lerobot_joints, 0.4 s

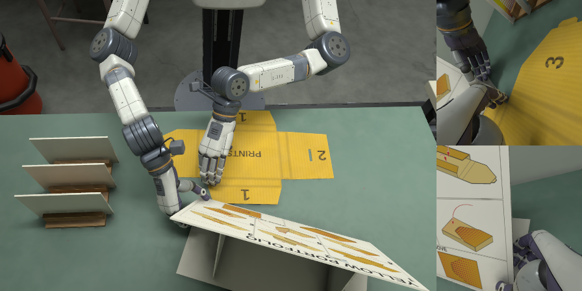R joints 66 20 -48 54 63 -57 58, 777 -106 48, 4 73 -68, 92 -30 -26, 32, tips 15 23 125, 21 71 125, 4 70 125, -12 71 122, -27 73 109. L joints 68 7 -70 79 35 -76 26, 639 -61 12, 15 21 -96, -82 57 0, 96, tips 13 11 122, 20 -106 124, 4 -108 124, -13 -107 121, -28 -104 102. Torso joints 565. Camera 1067 -108 832, -50 5 -86, 5 100 3
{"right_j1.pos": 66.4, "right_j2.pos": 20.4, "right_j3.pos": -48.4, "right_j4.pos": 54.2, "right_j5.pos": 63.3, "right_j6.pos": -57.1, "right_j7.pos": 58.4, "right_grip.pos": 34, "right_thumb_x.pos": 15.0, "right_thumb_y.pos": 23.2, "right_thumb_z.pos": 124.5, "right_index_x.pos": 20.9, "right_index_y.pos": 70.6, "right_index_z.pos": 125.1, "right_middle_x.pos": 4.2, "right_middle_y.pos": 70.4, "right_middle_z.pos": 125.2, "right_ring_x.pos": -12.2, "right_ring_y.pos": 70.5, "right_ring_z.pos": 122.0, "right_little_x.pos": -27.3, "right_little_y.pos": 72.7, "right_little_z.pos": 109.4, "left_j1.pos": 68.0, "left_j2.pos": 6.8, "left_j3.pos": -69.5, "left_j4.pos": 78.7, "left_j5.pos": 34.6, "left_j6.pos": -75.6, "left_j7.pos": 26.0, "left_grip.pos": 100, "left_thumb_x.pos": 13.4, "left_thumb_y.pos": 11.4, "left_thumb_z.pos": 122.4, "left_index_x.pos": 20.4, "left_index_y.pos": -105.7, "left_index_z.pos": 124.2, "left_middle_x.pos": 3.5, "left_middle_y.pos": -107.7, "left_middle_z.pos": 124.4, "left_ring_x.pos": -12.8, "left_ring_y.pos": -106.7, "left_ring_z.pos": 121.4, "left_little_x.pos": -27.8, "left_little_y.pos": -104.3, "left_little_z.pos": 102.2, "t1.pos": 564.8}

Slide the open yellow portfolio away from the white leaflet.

{"right_j1.pos": 67.8, "right_j2.pos": 18.1, "right_j3.pos": -48.0, "right_j4.pos": 48.4, "right_j5.pos": 64.4, "right_j6.pos": -56.2, "right_j7.pos": 54.8, "right_grip.pos": 22, "right_thumb_x.pos": 15.3, "right_thumb_y.pos": 22.5, "right_thumb_z.pos": 124.5, "right_index_x.pos": 20.9, "right_index_y.pos": 70.7, "right_index_z.pos": 125.1, "right_middle_x.pos": 4.2, "right_middle_y.pos": 70.4, "right_middle_z.pos": 125.3, "right_ring_x.pos": -12.2, "right_ring_y.pos": 70.4, "right_ring_z.pos": 122.0, "right_little_x.pos": -27.3, "right_little_y.pos": 72.6, "right_little_z.pos": 109.3, "left_j1.pos": 67.0, "left_j2.pos": 6.5, "left_j3.pos": -70.1, "left_j4.pos": 76.3, "left_j5.pos": 35.8, "left_j6.pos": -74.7, "left_j7.pos": 24.5, "left_grip.pos": 92, "left_thumb_x.pos": 17.3, "left_thumb_y.pos": 8.3, "left_thumb_z.pos": 123.5, "left_index_x.pos": 21.1, "left_index_y.pos": -106.2, "left_index_z.pos": 123.7, "left_middle_x.pos": 7.9, "left_middle_y.pos": -105.5, "left_middle_z.pos": 125.9, "left_ring_x.pos": -12.8, "left_ring_y.pos": -106.8, "left_ring_z.pos": 121.3, "left_little_x.pos": -27.7, "left_little_y.pos": -104.4, "left_little_z.pos": 102.3, "t1.pos": 563.4}
